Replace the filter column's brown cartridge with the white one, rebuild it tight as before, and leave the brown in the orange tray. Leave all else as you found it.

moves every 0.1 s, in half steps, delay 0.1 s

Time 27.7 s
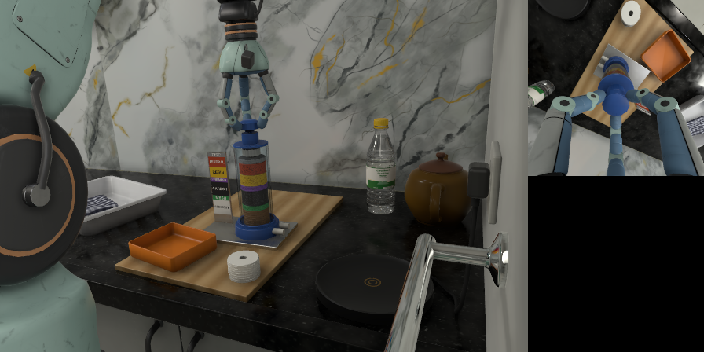C517 R489530451500600500404500528035t500474647i522513647m478513646e462445372

R500498500502394501500
R500498500502396501500
R500498500499396502500
R500498500499396502500
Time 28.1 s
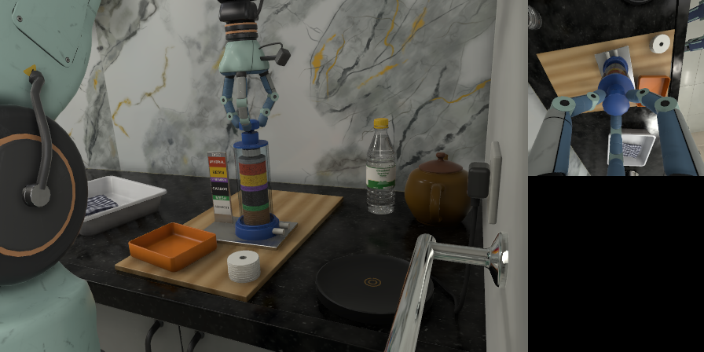C517 R489530451500600500412500452035t500475647i522513647m478513646e462445372

R500498500500420500500
R500496500500462500500
R500496500500490500500
hold
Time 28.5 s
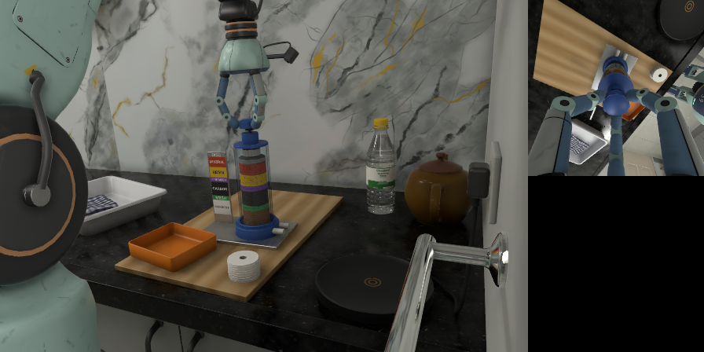C517 R489529451500600500451500413035t500474647i522512647m478513646e462445372

hold
hold
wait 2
R500486500t500509496i489492495m510495496
R498474503500502500500t500510496i488492495m511494496
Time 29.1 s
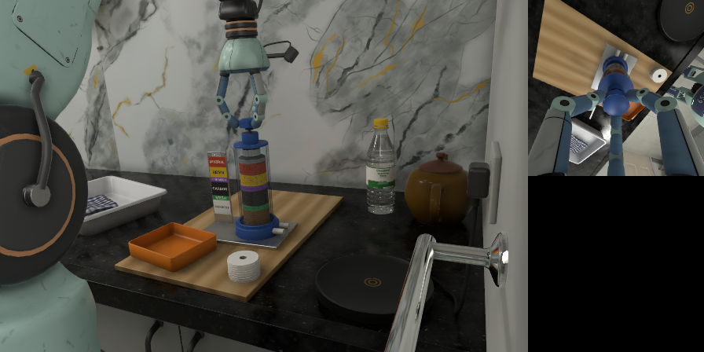C517 R489529451500600500452500412035t500475647i522512647m478513646e462445372

R494478518500510500500
R488490537500518500500
R480506562500530500500t500508497i490493496m509495496
R473522582500540500500t500507498i491494497m507496497
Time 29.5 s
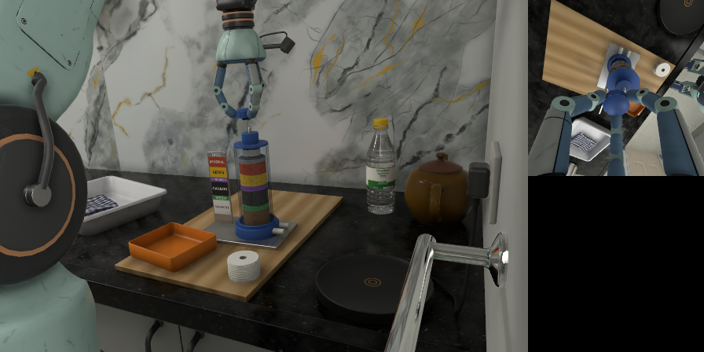C517 R487525457500600500443500418034t500475646i522512647m479513646e462447374

R470540587500544500500t500507497
R472554583501544498500
R476568574501546498500t500509497i489493496m509495497
R477582563503548499500i488492495m510494496
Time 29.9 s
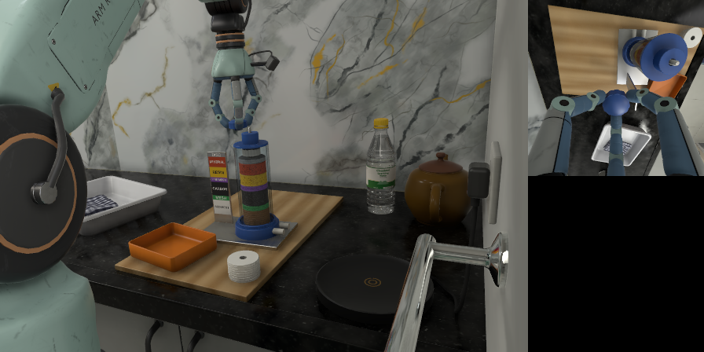C517 R481534475501600499419500441034t500475646i522513647m478513646e462461390

R482592552502548501500t500510496m511494495
R486596545502546501500
R487600539501546498500
R488602532501548498500
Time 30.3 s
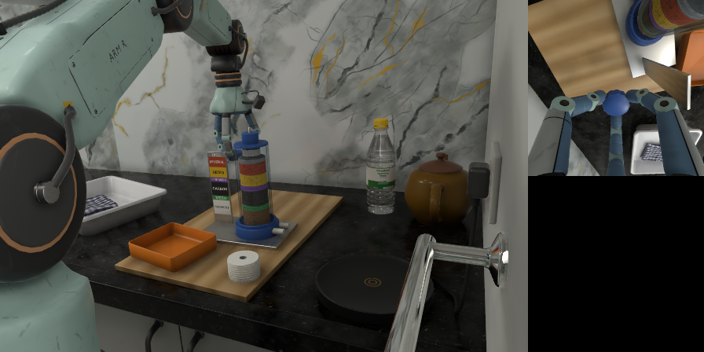C517 R477555486500600499404500474034t500475646i522513647m478513646e461479401

R489600531503546499500
R491598527503544499500t500508497i489492495m510495496
R494586522502536501500t500509497i488492495m511494496
R496566514500524500500t500508497i490493495m509495496
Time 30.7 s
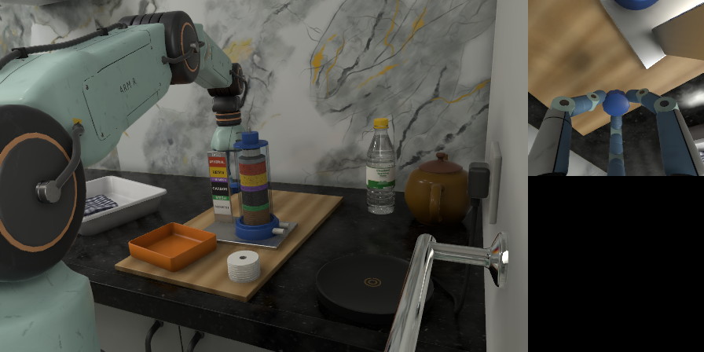C517 R475577493500600500400500507034t500475646i522513647m478513646e461497408

R499544506500514500500t500507498i492494496m507496497
R499528502
R500512500
Ri491494496
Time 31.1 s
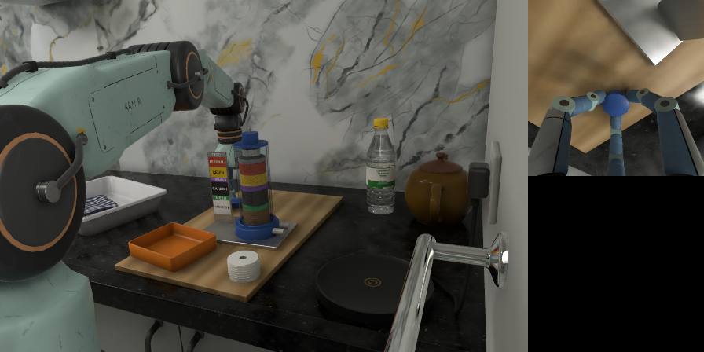C517 R474585494500600500401500516034t500475647i522513647m478513646e461507410

Rt500509497i490493496m509495497
Ri489492495m510495496
Rt500510496i488492495m511495496
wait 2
Rt500505498i494496498m505497498
R500502500t500499500i500499500m500499500
Rt500498500i502501500m498501500
R500498500t500496500i504502500m497502500
R501484498t500490500i509506500m491506500
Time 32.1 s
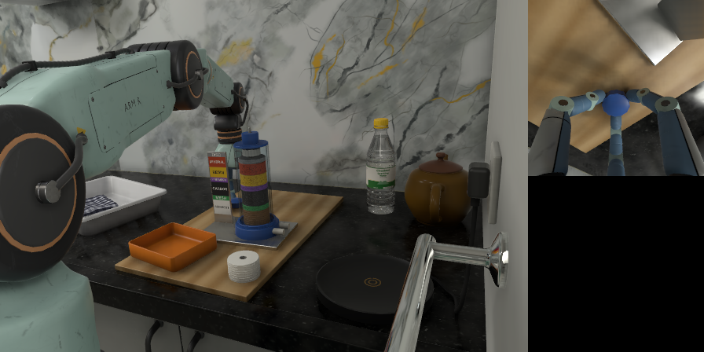C517 R474585494500600500401500516037t500473646i523513647m477513646e461506410

R501466498501502498500t500478500i519511500m480511501
R502444492501518498500t500480500
R504424486500534500500t500487500m488507500
R509406477500548500500
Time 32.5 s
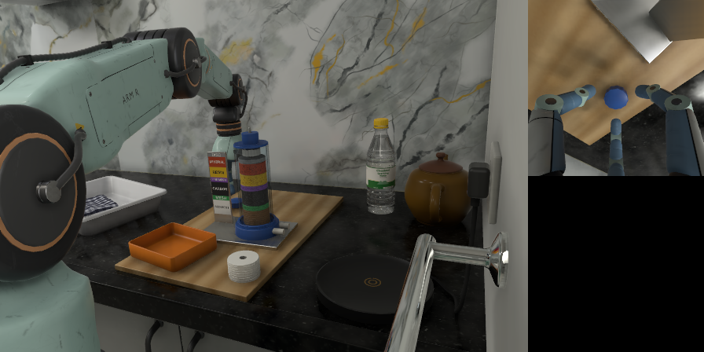C517 R475578493501600500402500522072t500455647i538522647m462522647e461500409

R510400471500556500500
R510394467500560500500i501501500
R511392465498562499500
R511398460497560501500
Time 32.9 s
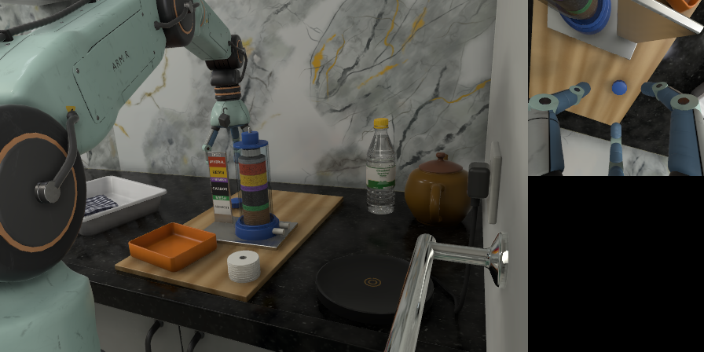C517 R477556487500600501419500559082t500451647i542524647m457525647e461481402

R508400454497560501500
R503410444498558499500
R498426432500556500500
R500454421500552500500
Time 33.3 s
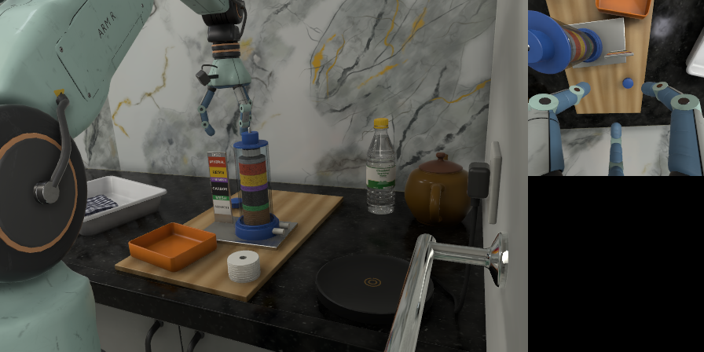C517 R478535477500600500454500589083t500450647i543525647m457525647e461464392

R508474414498552499500
R531484419498552499500
R550486430498548499500
R550488450499538502500
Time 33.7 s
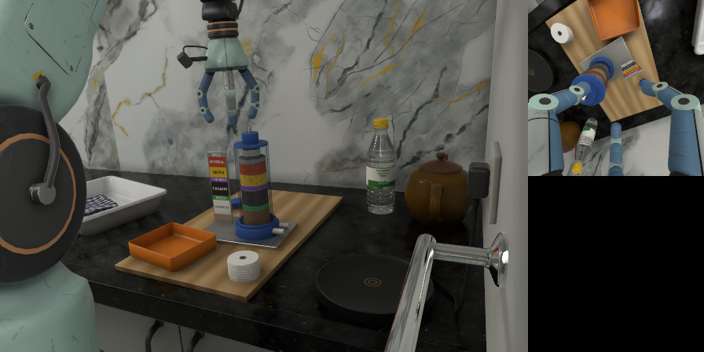C517 R481528459500600501492499600083t500450647i543525647m457525647e460448377

R536492470499526502500
R518498485498514499500
hold
hold
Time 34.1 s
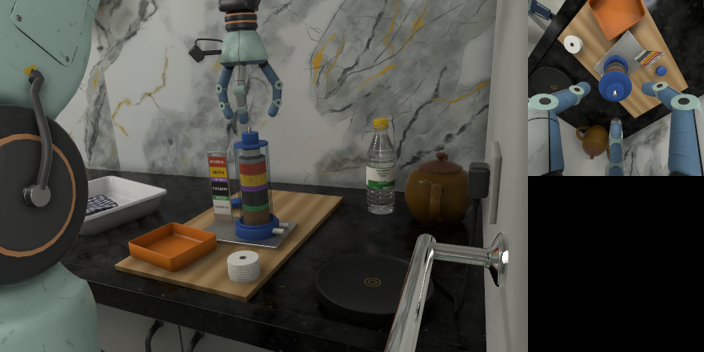C517 R489526451500600500514500599083t500450647i543525647m457525647e462444371

hold
hold
hold
hold
R500514500
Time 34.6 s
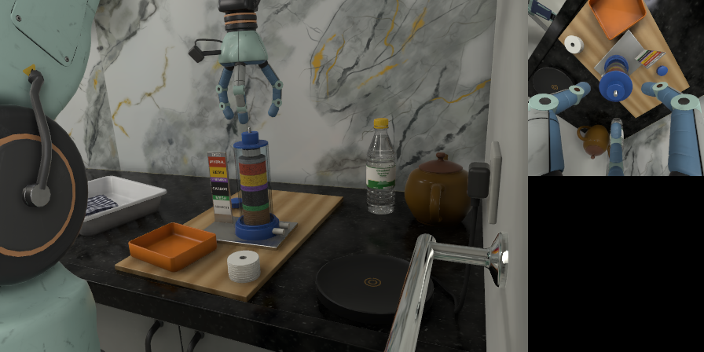C517 R489526451500600500514500599083t500450647i543525647m457525647e462444371

R501532498
R499554497
R499570497
R500578500
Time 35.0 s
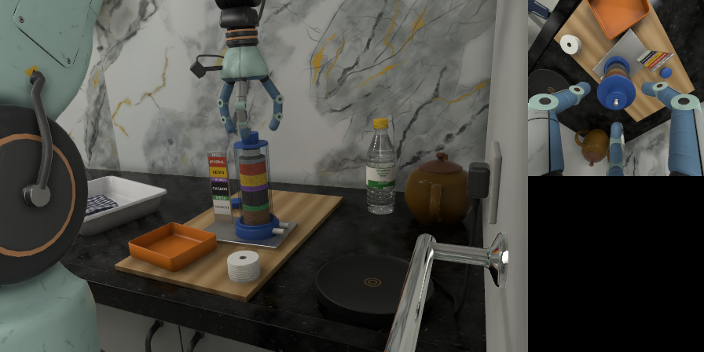C517 R489535451500600500514500599083t500450647i543525647m457525647e462445373

R500576500
R500558500
R500538500
R498518499
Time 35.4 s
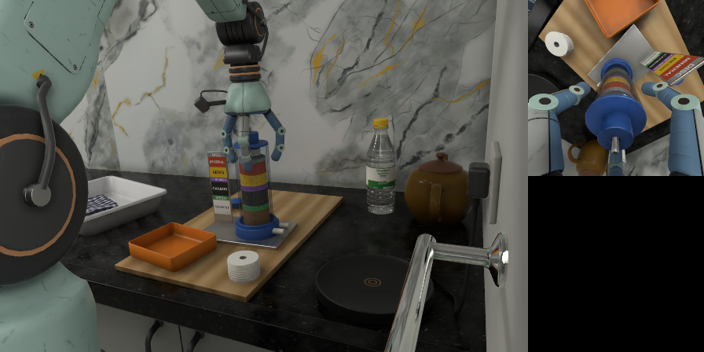C517 R489549451500600500514500599083t500450647i543525647m457525647e463449377

R500506500
hold
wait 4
Rt500505500i496497500m504497500
hold
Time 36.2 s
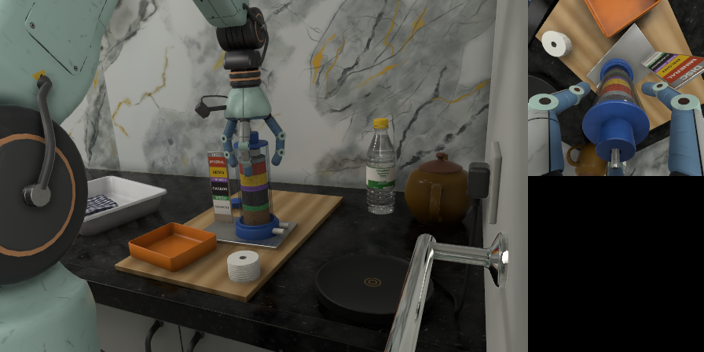C517 R489551451500600500514500599083t500451647i543525647m457525647e464450378

Rt500505500i496497500m504497500
Rt500505500i496498500m504498500
Rt500505500i495498500m504498500
Rt500505500i495498500m504498500
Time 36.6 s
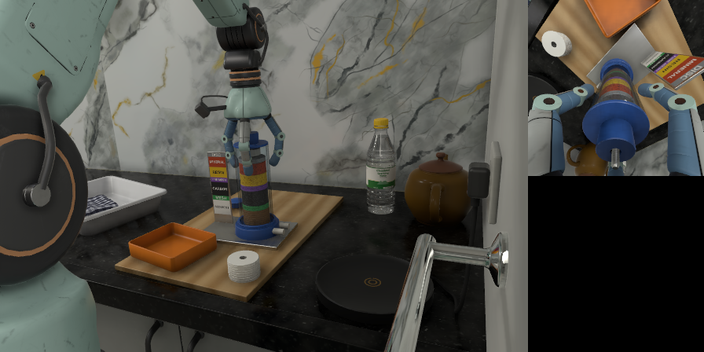C517 R489551451500600500514500599071t500457647i538522647m462522647e464450378

Rt500505500i495497500m504498500
Rt500501500i500499500m501500500
Rt500505499i493496499m506496499
Rt500510497i487492496m513492496
Rt500515496i481489494m518489495
Rm517490495
R500494500i483490495
R500484500
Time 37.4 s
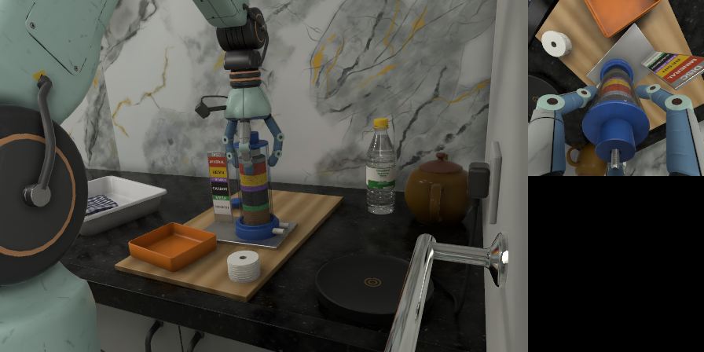C517 R489551451500600500514500599063t500461646i534520646m465520646e464450378

R500468500
R500452500
R500432500
R500416500
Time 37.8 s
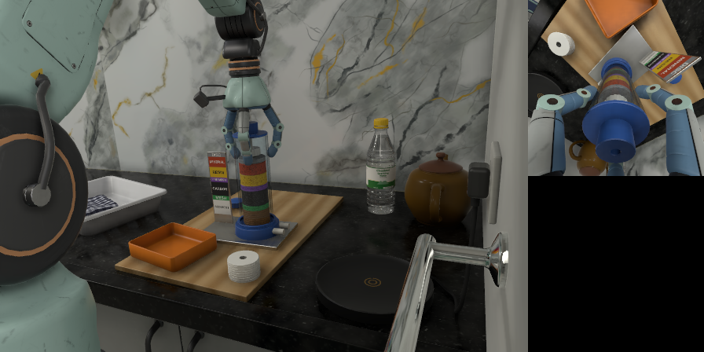C517 R489542451500600500514500599063t500461646i534520647m465520646e463447374

R500410500
R500406500
R500406500
R501404503
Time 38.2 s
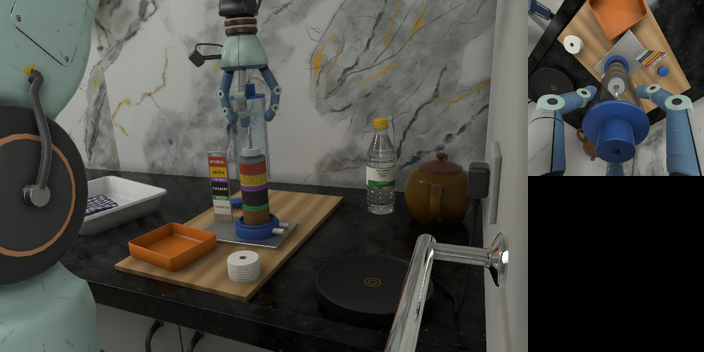C517 R489522451500600500514500599063t500461646i534520647m465520646e461443370

R501410503
R500420500
R500436500
R500454500
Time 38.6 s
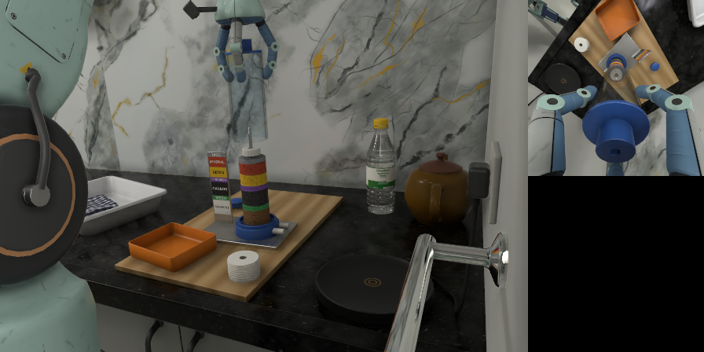C517 R489505451500600500514500599063t500461646i534520647m465520646e461443369

R500474500
hold
hold
hold
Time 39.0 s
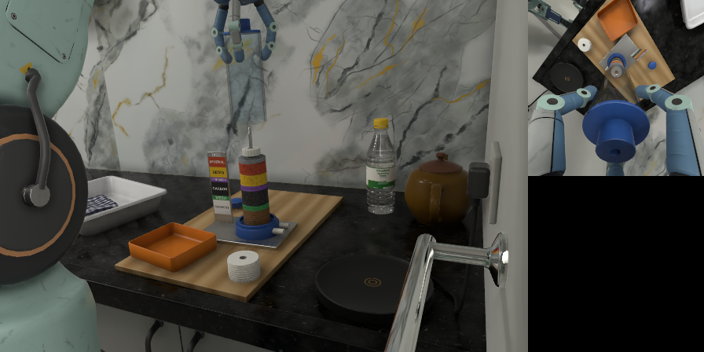C517 R489499451500600500514500599063t500461646i534520647m465520646e461443369

hold
hold
R501494514500502500500
R504488530500506500500
R504492549500510500500
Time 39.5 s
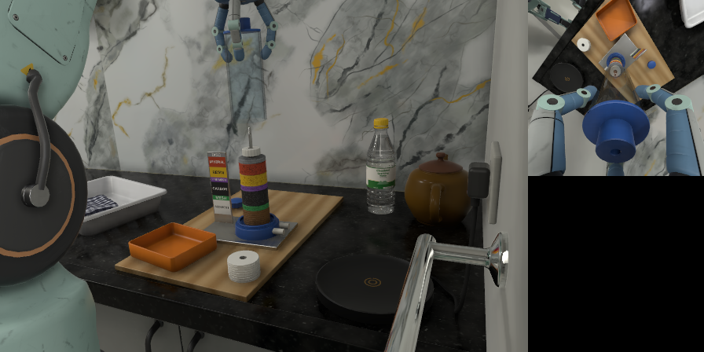C517 R489498453500600500515500599063t500461646i534520647m465520646e461444370

R505500563500512500500
R505522568500514500500t500513497i483491495m517491496
R505546563500516500500
R506572554500518500500
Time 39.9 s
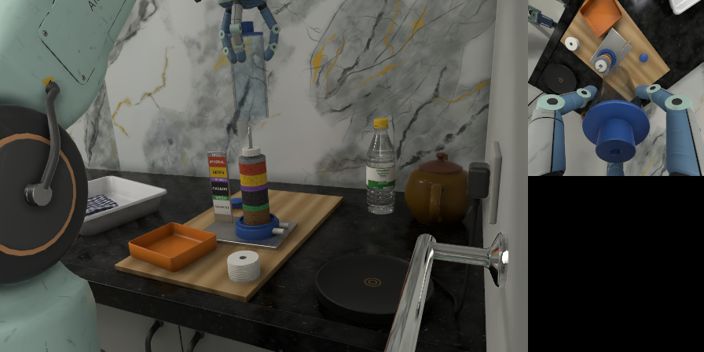C517 R490500466500600499524501597063t500461646i534520646m465520646e465456384

R504592544500520500500
R503602534500520500500
R501608526500520500500
R500608523502520501500
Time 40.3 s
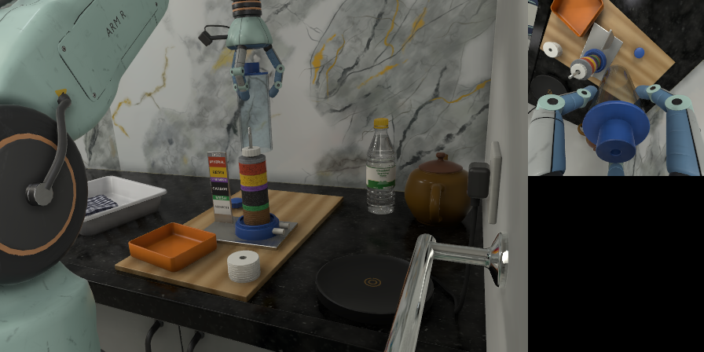C517 R491521475500600499539501592063t500462646i534520646m465520647e467467393

R501606522502520501500
R502604517500520500500
R502600517500520500500
R502582513501516498500
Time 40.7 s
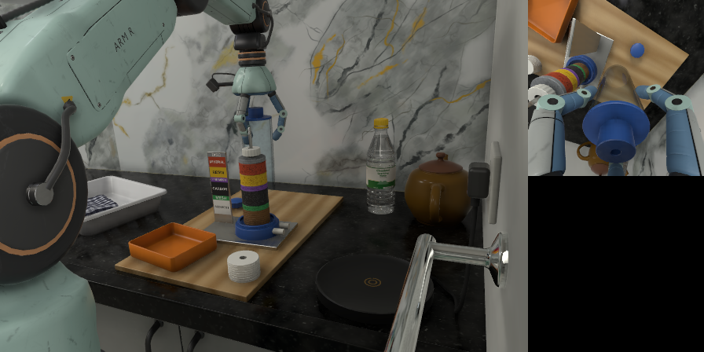C517 R491545480499600498553502585063t500462646i534520647m465520647e468474397

R500560507501510498500
R499540502
R500526500
R501512498m518491495
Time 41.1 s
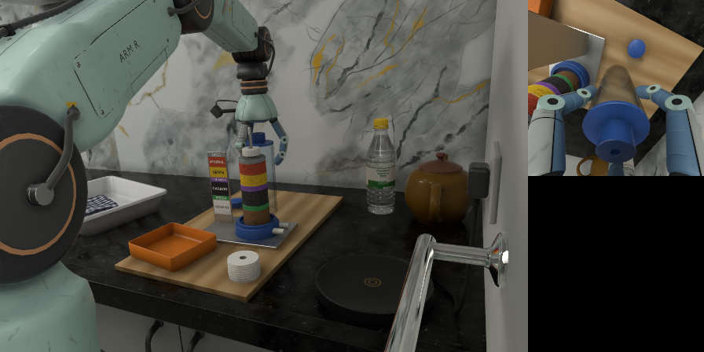C517 R491557481499600499558502581063t500462646i534520646m465520647e468480400

hold
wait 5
Rt500507499i491495498m509495498
R500502500t500501500i499500500m501500500
R500500500t500498500i502501500m498501500
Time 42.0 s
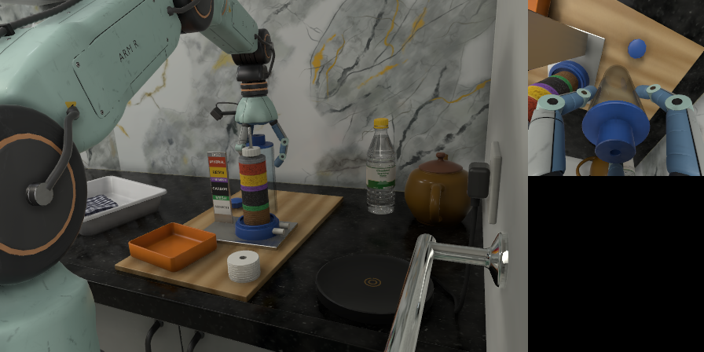C517 R491558481499600499558501581063t500461647i534520646m465520646e468480400

R500496500t500496500i503502500m496502500
R502484501t500490500i508505500m492505500
R502466501t500490500i508505500m492505500
R500440500t500494500i505503500m495503500
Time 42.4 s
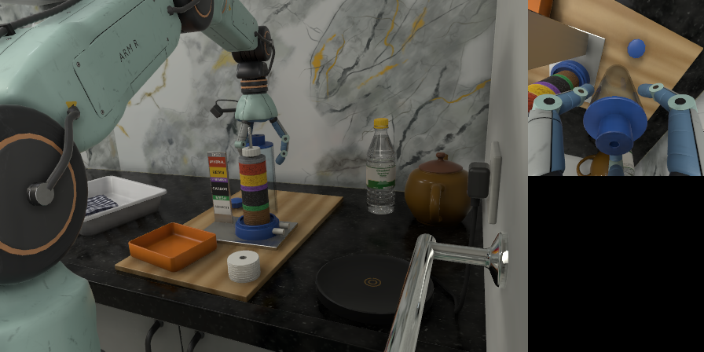C517 R491556481499600499558501582076t500454647i540523647m460523647e468479400

R499418497500506500500
R498414483500530500500
R496422463500556500500
R494434434499576497500
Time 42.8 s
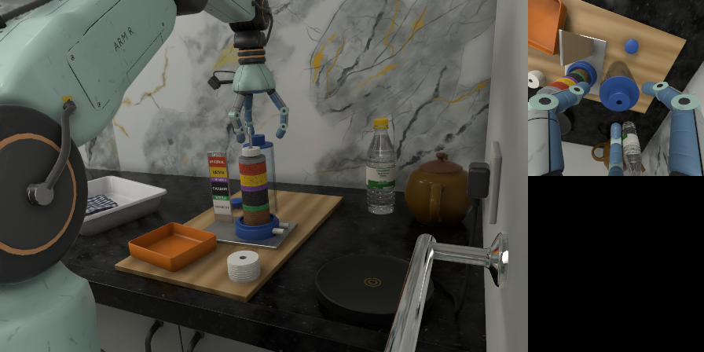C517 R491539479499600499570501571084t500450647i543525647m457525647e468474397

R492448410499586497500
R491460400501584498500
R491472407500576500500
R494482431498560499500
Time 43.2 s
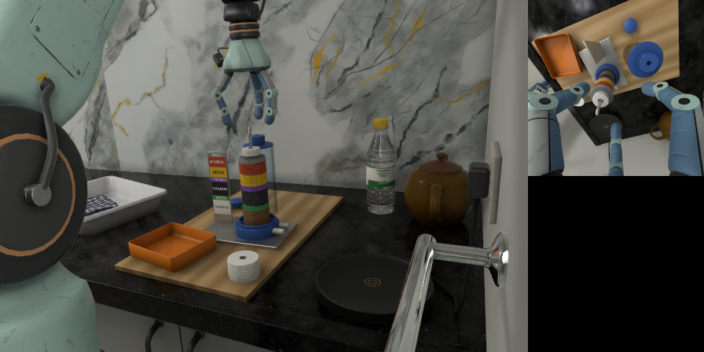C517 R489528460500600501598500518084t500450647i543525647m457525647e464452380

R497488454498540499500
R497494477497520501500
R500498493
hold
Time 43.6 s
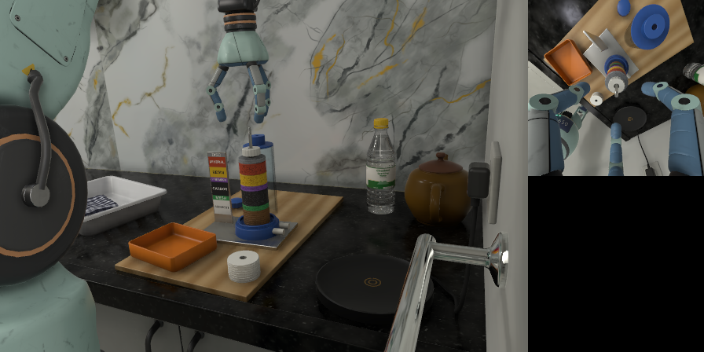C517 R488526451500600500600500491084t500450647i543525647m457525647e461444371

hold
hold
hold
hold
R500512500501530498500t500512500i490494500m510494500
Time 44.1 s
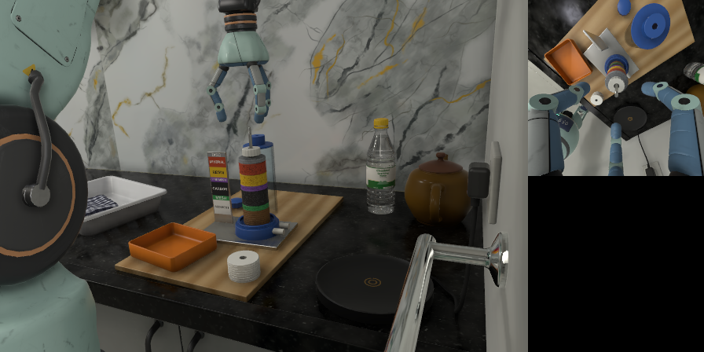C517 R489526451500600500600500492084t500450647i543525647m457525647e462445371

R500524500501562498500
R500530500500580500500t500512500i490494500m510494500
R500532500500586500500m509495500
R500534500501590498500t500506500i495497500m504497500
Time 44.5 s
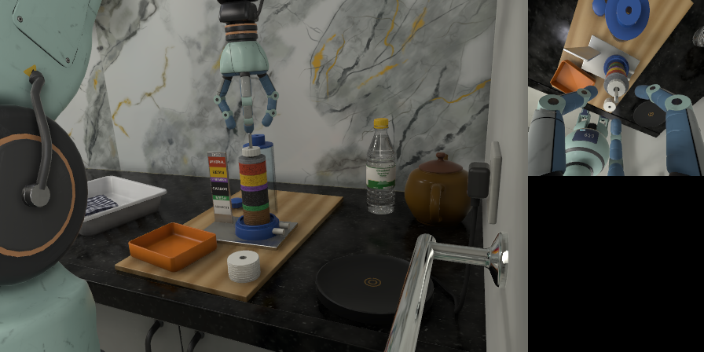C517 R489531451500600500585500447061t500463647i533519647m466520647e462445372

R498534499501590498500i496497500m504497500
R498534499500590500500t500507498i492496498m507496498
R500532500500588500500t500501500i499499500m501500500
R500530500500580500500i499500500m501500500
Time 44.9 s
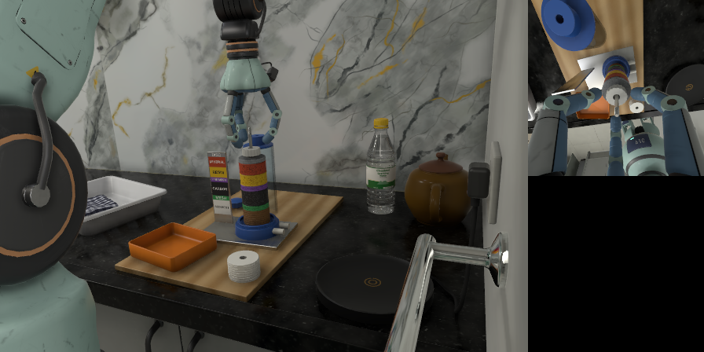C517 R488539451500600500533500405046t500469646i527516646m473515646e462446374

R500526500500570500500i502501501m498501501
R500516500498542499500
R500504500501514498500
hold
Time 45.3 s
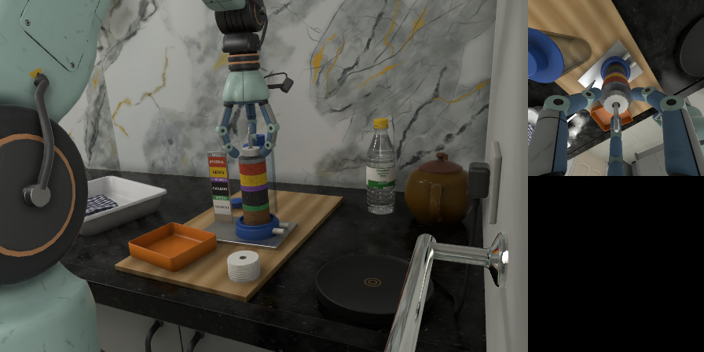C517 R489543451500600500492500400049t500468647i528516647m472516647e463448375

R500498500500500500500
hold
hold
hold
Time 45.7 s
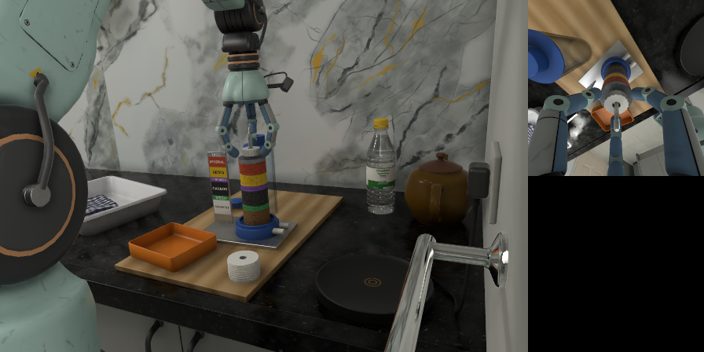C517 R489543451500600500491500400049t500468647i528516647m472516647e463448375

hold
Rt500506500i495497500m505497500
hold
Rt500506500
Rt500506500i495497500m505497500
Rt500505500i495497500m505497500
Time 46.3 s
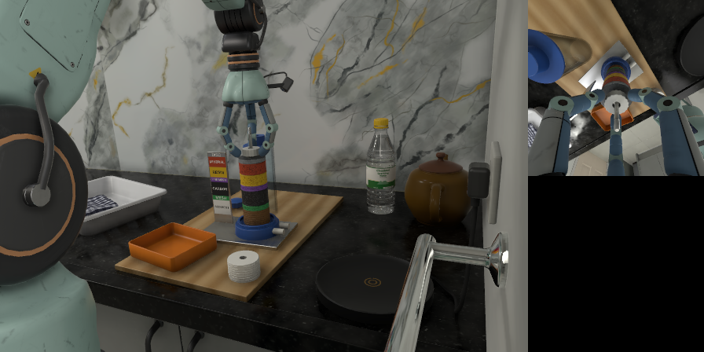C517 R489543451500600500492500400039t500473647i524514647m476514647e463448375

Rt500506500
Rt500500499i499500500m505497500
Rt500502499i497498499m502499499
Rt500506497i493496497m506497497
Rt500506499i494496498m504498498
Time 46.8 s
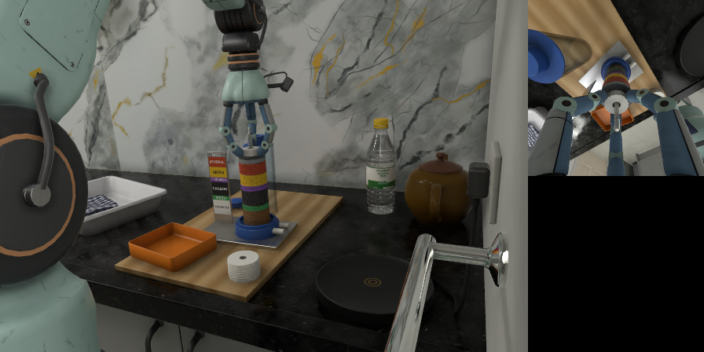C517 R489543451500600500492500400031t500476647i521512647m480511647e463448375

R500502500500482500500
R500500500500452500500
R501500498500430500500i495496498
R501500498500424500500
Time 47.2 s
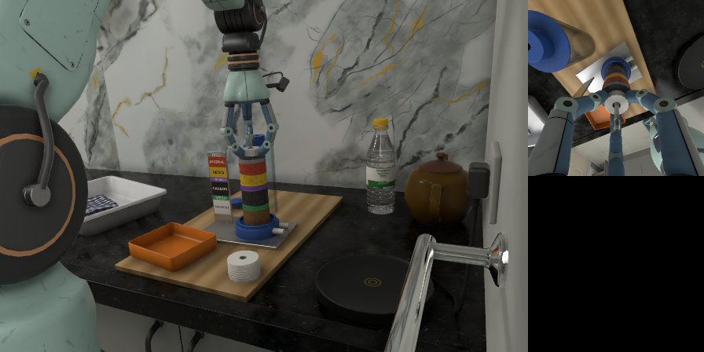C517 R489543451500600500516500401030t500477647i521513647m480511647e463448375

R501500498499424502500
R501500498499424502500
R501500498500440500500t500505498m505498498
R501500498500472500500i494496497
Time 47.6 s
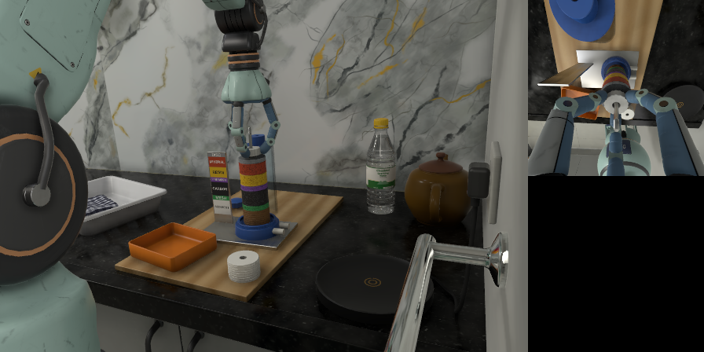C517 R489543451500600500566500425030t500477647i521512647m480511647e463448375

Rt500506497i494495497m506497497
hold
Rm506498498
R500500500
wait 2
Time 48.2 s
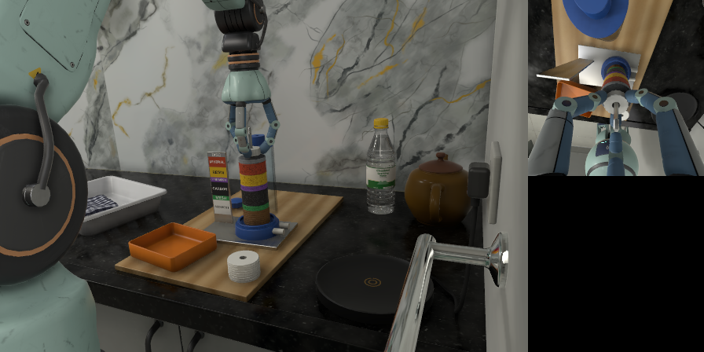C517 R489543451500600500571500430030t500477647i521512647m481511646e463448375

R502500501500454500500
R503500499502408501500
R503500499502392501500
R503500502499390502500
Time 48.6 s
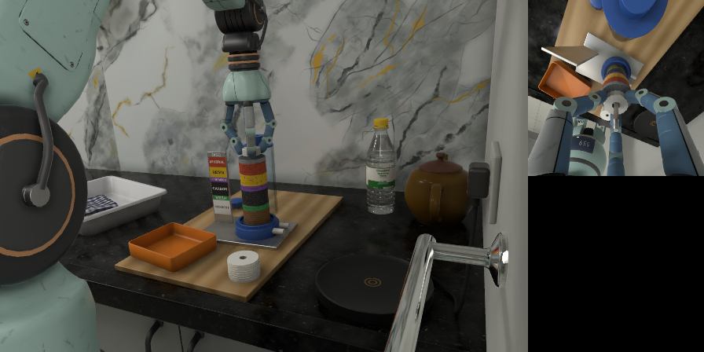C517 R489543451500600501594500467030t500477647i521512647m480511647e463448375

R503500502499392502500
R503500502500390500500
R502500504502390501500
R502500504502392501500
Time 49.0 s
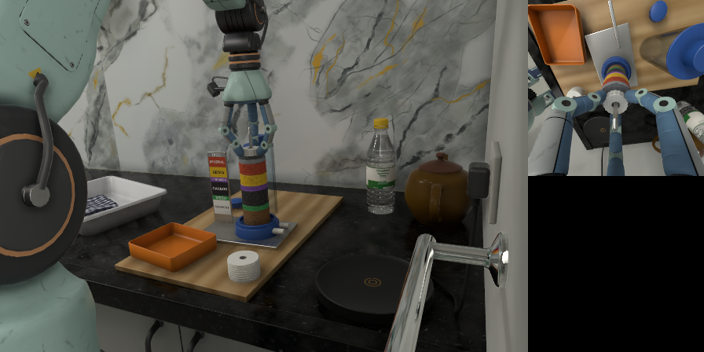C517 R489543451500600500588500547030t500476647i521511646m481511646e463448375

R502500504500390500500
R500500504500390500500i495497498m505498498
R500500504499390502500
R500500504499390502500
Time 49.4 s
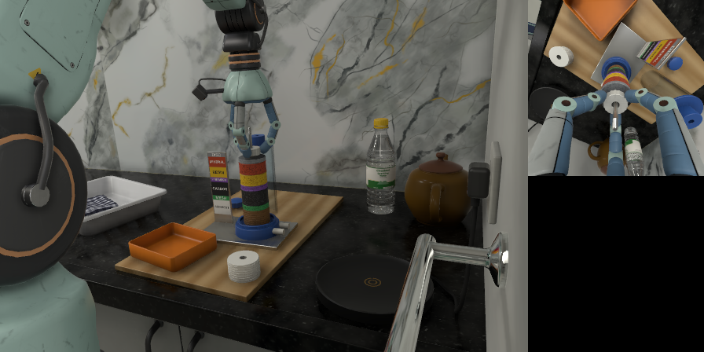C517 R489543451500600500525500597030t500476647i521511646m481510646e463448376

R500500504502390501500
R498500503502390501500
R498500503500390500500
R498500503500390500500
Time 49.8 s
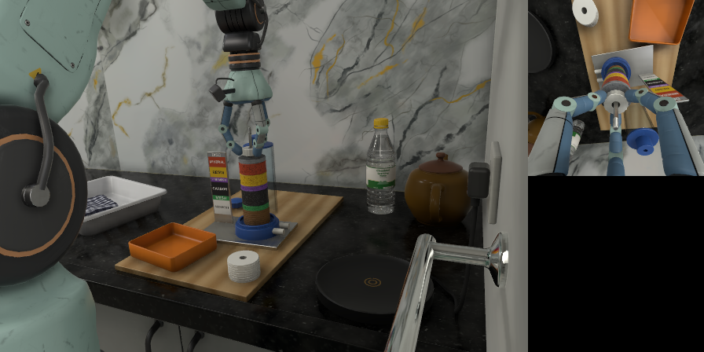C517 R489543451500600500445500584030t500476647i521511647m481510646e463448376

R498500503501390503500
R496500502501390503500i493497498m503497499
R497500501500392500500
R497500501500390500500
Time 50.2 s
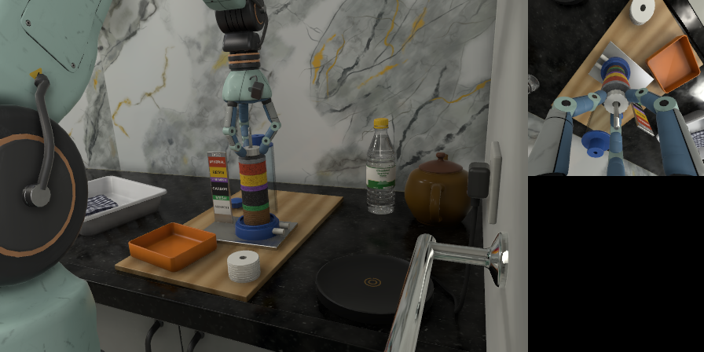C517 R489543451500600500401500515030t500476647i521511647m481510646e463448376

R497500501502390501500
R497500501501390503500
R497500501499392502500
R497500501500398500500
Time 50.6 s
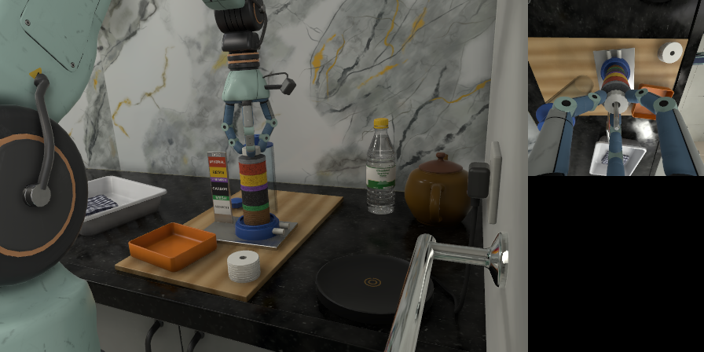C517 R489543451500600500422500437030t500477647i521512647m481510647e463448375

R498500499502436501500
hold
hold
R497500501500500500500
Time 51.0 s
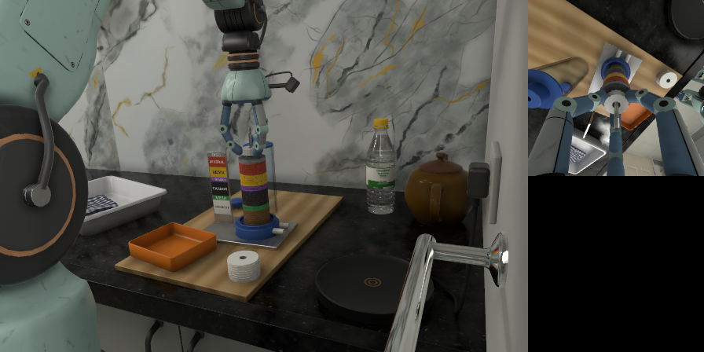C517 R489543451500600500451500413030t500477647i521512647m480510647e463448375

Rt500505498i496497498m504498498
R497500501500504500500t500502500i498499500m501499500
R499500502500510500500t500499500i501501500m499501500
R500500500500518500500t500497500i502502500m497502500
R500502500500532500500t500495500i504503500m495502500
R500500500500564500500t500495500i503503500m495503500
